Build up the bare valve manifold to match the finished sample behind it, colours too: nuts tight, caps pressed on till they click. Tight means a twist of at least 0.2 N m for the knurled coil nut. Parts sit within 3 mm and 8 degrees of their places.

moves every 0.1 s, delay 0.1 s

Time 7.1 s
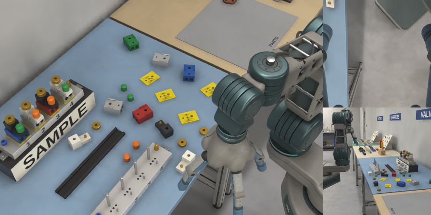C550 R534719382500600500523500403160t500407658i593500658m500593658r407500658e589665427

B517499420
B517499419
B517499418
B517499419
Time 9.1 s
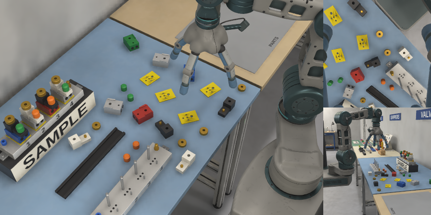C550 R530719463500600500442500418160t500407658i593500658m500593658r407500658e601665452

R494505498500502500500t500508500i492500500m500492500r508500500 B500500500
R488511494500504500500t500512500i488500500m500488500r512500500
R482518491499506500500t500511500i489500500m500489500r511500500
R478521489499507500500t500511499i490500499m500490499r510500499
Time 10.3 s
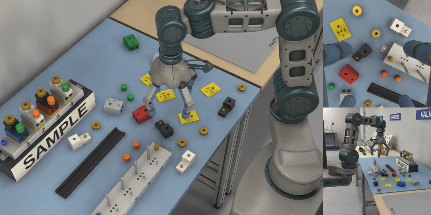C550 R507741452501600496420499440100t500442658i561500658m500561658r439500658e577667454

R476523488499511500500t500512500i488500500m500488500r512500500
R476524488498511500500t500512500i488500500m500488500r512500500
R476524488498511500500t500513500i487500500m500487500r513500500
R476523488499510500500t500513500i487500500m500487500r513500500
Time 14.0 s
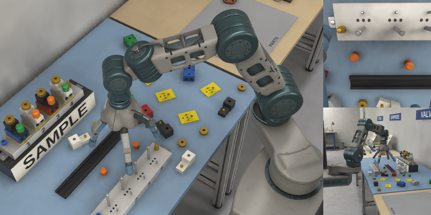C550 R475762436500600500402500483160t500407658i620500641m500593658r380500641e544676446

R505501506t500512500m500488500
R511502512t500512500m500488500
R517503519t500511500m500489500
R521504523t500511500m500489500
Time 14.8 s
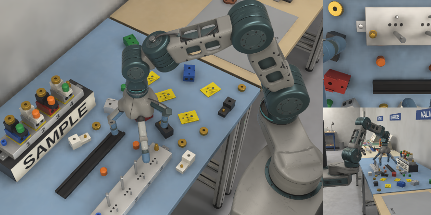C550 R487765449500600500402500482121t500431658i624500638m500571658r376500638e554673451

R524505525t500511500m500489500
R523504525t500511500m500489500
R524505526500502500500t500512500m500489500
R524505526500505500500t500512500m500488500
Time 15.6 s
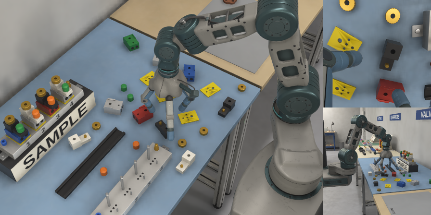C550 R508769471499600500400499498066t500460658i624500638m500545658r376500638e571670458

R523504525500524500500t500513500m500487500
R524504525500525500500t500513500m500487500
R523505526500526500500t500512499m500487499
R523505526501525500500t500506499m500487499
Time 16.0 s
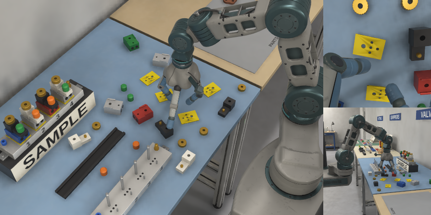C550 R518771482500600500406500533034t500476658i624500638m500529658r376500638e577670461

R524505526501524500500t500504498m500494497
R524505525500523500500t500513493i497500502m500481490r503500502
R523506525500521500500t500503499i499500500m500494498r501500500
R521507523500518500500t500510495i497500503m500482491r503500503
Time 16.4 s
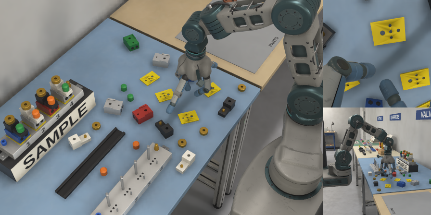C550 R528773493500600500424500565012t500486655i624500639m500516655r376500639e582670463

R515507517500512500500t500515490i495500505m500475483r505500505
R510507510500507500500t500494503i502500499m500507505r498500499
R505505505t500494504i498500502m500508505r502500502
Rt500490505i504500496m500513507r496500496
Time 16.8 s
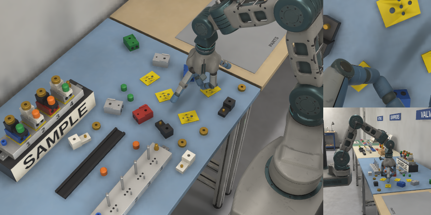C550 R535776500500600500438500579000t500491653i620500642m500506651r380500642e585671466

Rt500499500i502500498m500501500r498500498
Rt500498501i503500497m500503502r497500497
R500501499
R500508499
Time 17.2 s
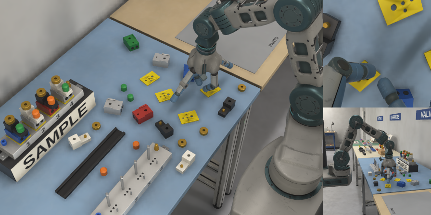C550 R536777501500600500439500579010t500485656i623500639m500514655r377500639e585671466

R500516499
R500519500
R500517500
R500512500
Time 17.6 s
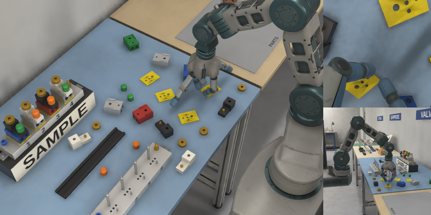C550 R536782500500600500438500579014t500483657i624500638m500516657r376500638e582672468

R500507500
R504503503
R509501507
R514500511
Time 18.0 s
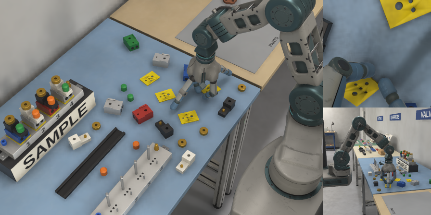C550 R537786501500600500438500579013t500484657i624500638m500516657r376500638e581673470

R517500513
R519501515
R519500515
R513500510
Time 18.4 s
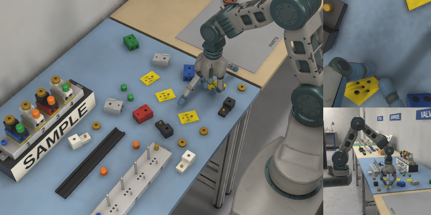C550 R543786506500600500438500579013t500484657i624500638m500516657r376500638e584673471

hold
R499496499
R497492498
hold
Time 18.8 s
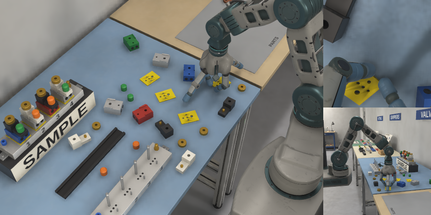C550 R546785508500600500438500579013t500484657i624500638m500516657r376500638e586673471

R499498499
hold
hold
R503496502500520499500t500488500m500513500
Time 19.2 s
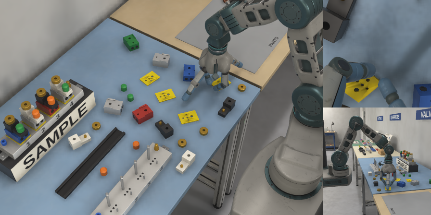C550 R546784508500600500438500579013t500484657i624500638m500516657r376500638e587672470

R506492504500540499500t500476500m500525500e507499498
R507490505500548500500t500477500m500524500
R508491504500548501500t500486500
R506492504500548500500
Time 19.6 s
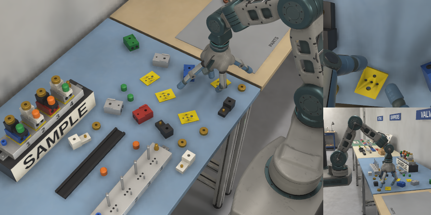C550 R548781509500600500481500598052t500464657i624500638m500535657r376500638e589672470

R506493504500548500500
R507492504500548500500
R508493504500545500500
R509499505500535500500
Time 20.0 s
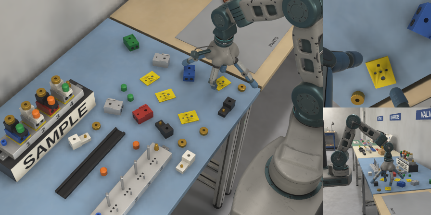C550 R551777511500600500557500582064t500459657i624500638m500542657r376500638e591670468

R509504506500523500500
R506504504500511500500
hold
R500500500500500499500
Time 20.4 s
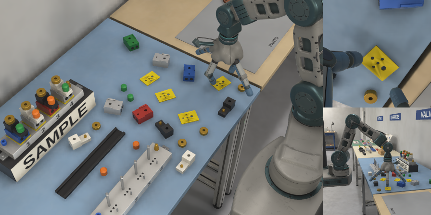C550 R554778513500600500579500562064t500459657i624500638m500542657r376500638e592670469

R500500500
R500500500500500500500
R500501500
R500507500
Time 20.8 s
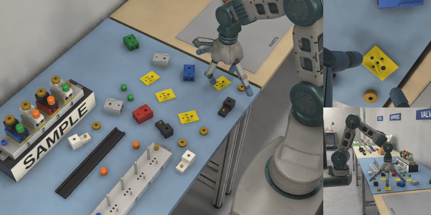C550 R554778513500600500579500561064t500459657i624500638m500542657r376500638e592670469

R500514500500499500500
R500517500
R500516500
R500512500e498506505
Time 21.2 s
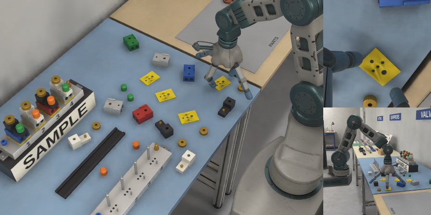C550 R554783513500600500579500562064t500459657i624500638m500542657r376500638e590671472

R500508500
hold
Rt500512500m500489500
hold
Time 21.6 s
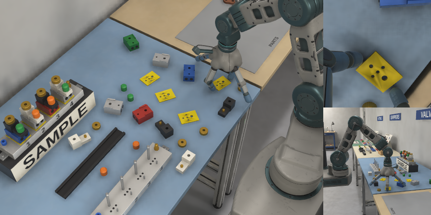C550 R554786513500600500578500562064t500459657i624500638m500541657r376500638e589673473

Rt500512500m500489500
Rt500501499m500498499
Rt500503498i497500503m500494497r503500503
R501504500t500508497i495500505m500489496r505500505
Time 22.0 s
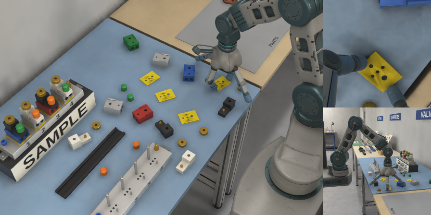C550 R554786513500600500578500562048t500467658i624500638m500535658r376500638e589673473

Rt500507499i493500506m500490498r507500506
Rt500507499i495500504m500490498r505500504
Rt500507498m500490497
Rt500507498i496500503m500491498r505500503
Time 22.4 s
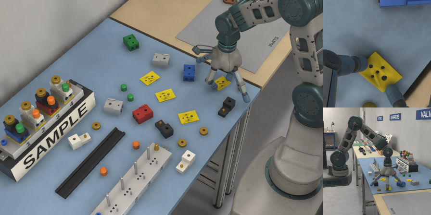C550 R554786513500600500578500562042t500469657i618500644m500530656r382500644e589673473

Rt500507498i494500504m500490497r506500504
R501502500t500507498i493500505m500489497r507500505
R501498500t500508497i493500504m500488495r506500504
R501492500t500509497i493500504m500486495r506500504
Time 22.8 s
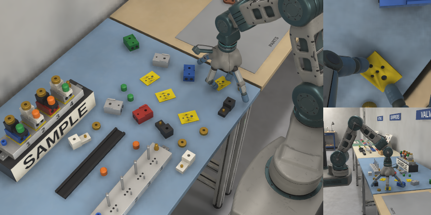C550 R554786513500600500578500562040t500471656i611500648m500530656r389500648e589672473

R500486499t500509496i494500504m500485494r506500504
R495477493500497500500t500510496i495500503m500484494r506500503
R487467483500493500500t500511496i495500503m500483493r506500503
R479467470500488500500t500512495i495500503m500481492r505500503
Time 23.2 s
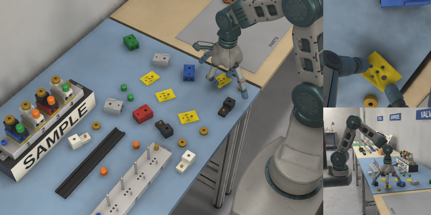C550 R553780512500600500577500563040t500471656i605500652m500530656r395500652e591671470

R471478459500483500500i495500503r504500502
R466488453500479499500
R465492451499477499500i497500501r503500501
R465492451499475500500
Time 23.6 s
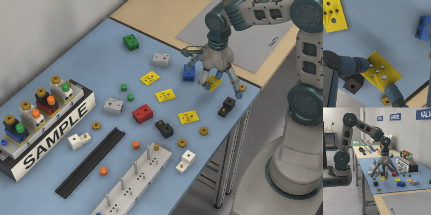C550 R542770496500600501561499580039t500472656i600500655m500530657r400500655e592667460

R465492451499474500500
R465493450500473500500
R464493450500472500500
R465493451499472500500
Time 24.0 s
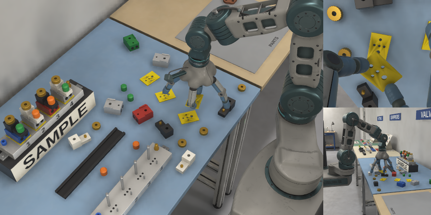C550 R527766475500600501526499597039t500472656i598500655m500530657r402500655e587666456

R465492451499472500500
R465492451499472500500
R465493451499472500500
R465493451500472500500
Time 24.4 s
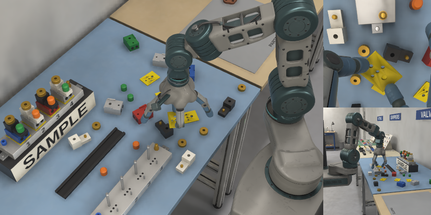C550 R511763454500600500484500599039t500472656i598500655m500530657r402500655e576666453

R465493451500473500500e468507487
R465492451499474500500
R466492451499475501500
R464493451500477501500
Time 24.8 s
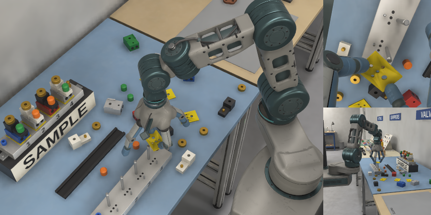C550 R496760433501600500446500584039t500472656i598500655m500530657r402500655e562669447

R465494451500478501500
R469497456500481500500
R475503464500487500500
R483507477499493501500
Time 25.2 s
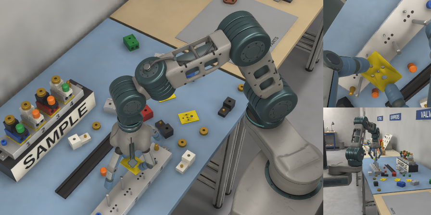C550 R482757412501600501422500562039t500472656i598500655m500530657r402500655e546672437

R493506490499497501500
R499504499
R501503501
R501502500
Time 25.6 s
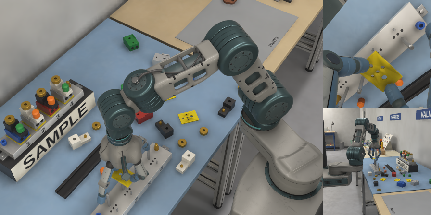C550 R477760406500600500418500557039t500472656i598500655m500530657r402500655e541674434

hold
hold
R500502500
R500504500
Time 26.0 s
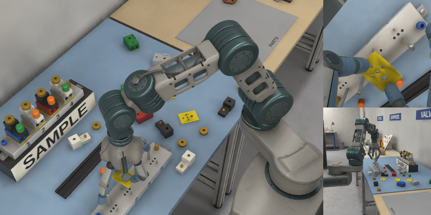C550 R477760406500600500418500557039t500472656i598500655m500530657r402500655e541674434

R500504500
R500504500
R500504500
R500504500
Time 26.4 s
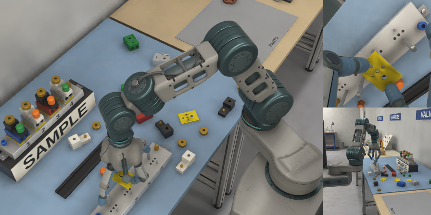C550 R477762406500600500418500557039t500472656i598500655m500530657r402500655e540674433

R501504500
R501504500
R500504501
R500504501
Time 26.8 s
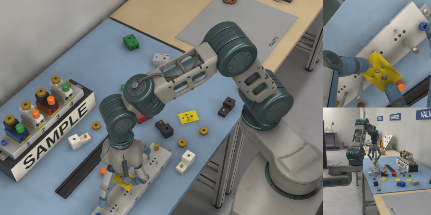C550 R477764406500600500418500557039t500472656i598500655m500530657r402500655e540675433

R500503500
hold
hold
hold
R500506500
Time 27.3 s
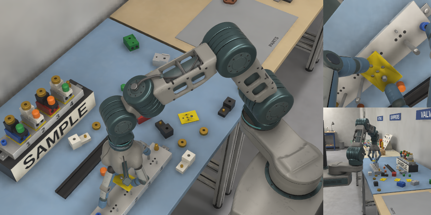C550 R477765406500600500418500557039t500472656i598500655m500530657r402500655e540675433

R500512500
R500517500
R500519500
R500519500
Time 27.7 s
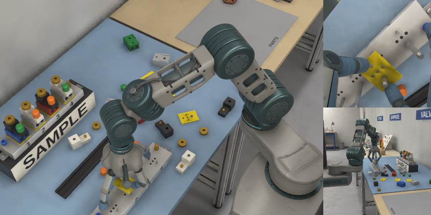C550 R477769406500600500418500557039t500472656i598500655m500530657r402500655e538676433

R500517500
R500514501
R500511500
R500508500
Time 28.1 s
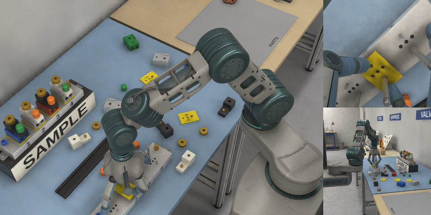C550 R477777406500600500418500557039t500472656i598500655m500530657r402500655e536678432

R500506500e501505501
hold
hold
R501498499t500506497i506500497m500488495r493500497
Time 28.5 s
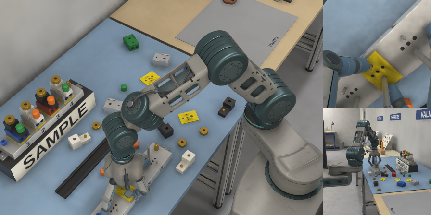C550 R477779406500600500418500557039t500472656i598500655m500530657r402500655e536680431

R502495499t500497500i515500491m500500499r483500490
R502495499t500490501i522500486m500508501r479500487
Rt500489502i516500489m500509501r482500488
Ri511500492m500509501r487500490
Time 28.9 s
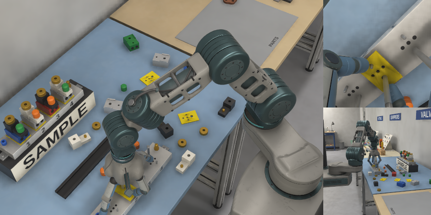C550 R478778406500600500418500557044t500469656i610500648m500531656r389500648e536679432

Ri508500494m500504500
R500497500
R500483500
R500467500
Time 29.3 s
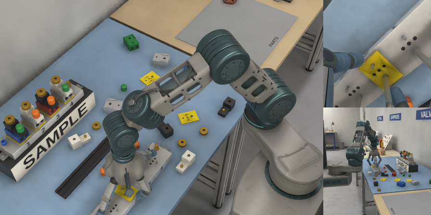C550 R478777406500600500418500557059t500461658i623500639m500539657r377500639e537679432

R500453502500499500500
R501449507500498500500t500498500m500503501
R502462524500493500500
R504481543501487499500m500502500
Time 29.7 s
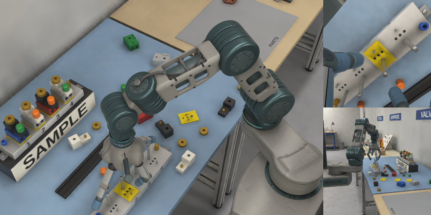C550 R478759407499600500417500556060t500460658i624500638m500539657r376500638e542674434

R505497555501484499500
R506507556500483499500
R506512556500482500500
R506513557500481500500
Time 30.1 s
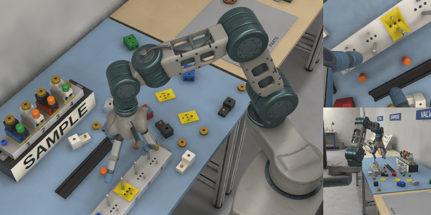C550 R480756428500600500407500536063t500459658i624500638m500541657r376500638e548672443

R506512557500480500500
R506512556501479500500
R506512556501479500500
R506512556501479500500e503508520
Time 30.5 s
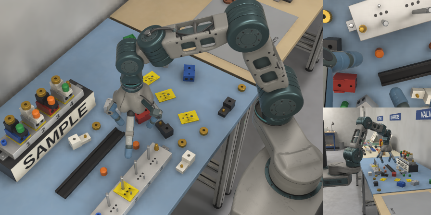C550 R483761452500600500400500506063t500459658i624500638m500541657r376500638e551673452

R506511557500479500500e502510522
R506511556500479500500
R505512556501479501500
R505512556501480501500
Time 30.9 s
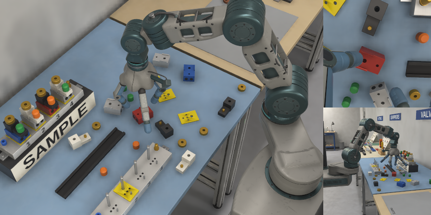C550 R486766476500600499403500475063t500459658i624500638m500541657r376500638e551676461

R506512556501481500500
R506512556501482500500
R505513555501483500500
R505513554501484500500
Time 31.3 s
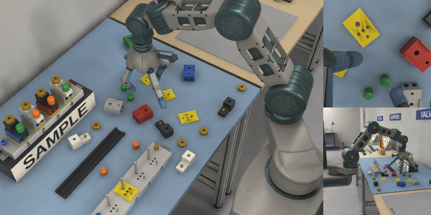C550 R488772501500600500415500448063t500459658i624500638m500541657r376500638e549682472

R504514545501487500500
R503513533501492501500
R501508517501496501500
hold
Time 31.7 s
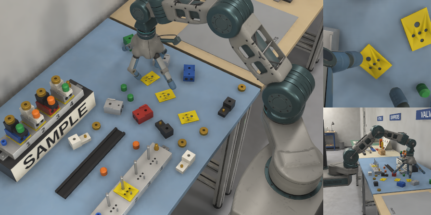C550 R491778520500600500426500433063t500459658i624500638m500541657r376500638e547689482

hold
hold
R500507500
R500514501e499509504
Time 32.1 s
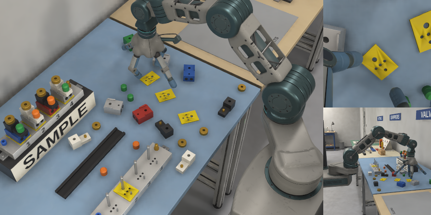C550 R491778521500600500427500432063t500459658i624500638m500541657r376500638e547689482

R500518500
R501517500
R500513500
R500507500
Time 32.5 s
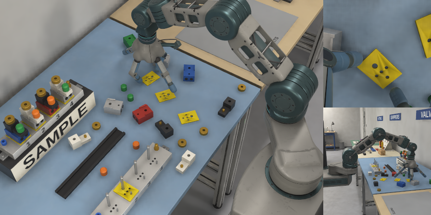C550 R491785522500600500427500432063t500459658i624500638m500541657r376500638e546693483

R500504500
hold
Rt500506500m500495500
Rt500512500m500489500
